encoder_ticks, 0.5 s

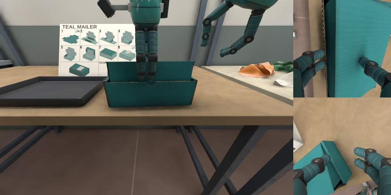R joints 94 83 -57 125 -100 74 8, 516 -202 963, 44 16 -88, -43 -83 -36, 42, tips 0 -30 145, 12 30 146, -12 30 146. L joints 131 43 -95 112 -91 72 100, 461 3 914, 27 1 -96, 96 5 27, 62, tips 0 40 146, 12 -40 147, -12 -39 147. Torso joints 407. Base. Head 0 28. Camera 190 0 963, 88 0 -47, 0 -100 0
3122,2988,1404,3465,911,2893,2143,42,0,-30,145,12,30,146,-12,30,146,3538,2541,965,3325,1017,2872,3182,62,0,40,146,12,-40,147,-12,-39,147,407,0,0,2048,2048,2367

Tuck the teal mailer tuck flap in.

3165,2984,1388,3456,910,2999,2056,39,0,-29,145,12,28,146,-12,28,147,3493,2535,975,3307,1102,2861,3137,69,0,44,145,12,-42,147,-12,-42,147,407,0,0,2048,2047,2367
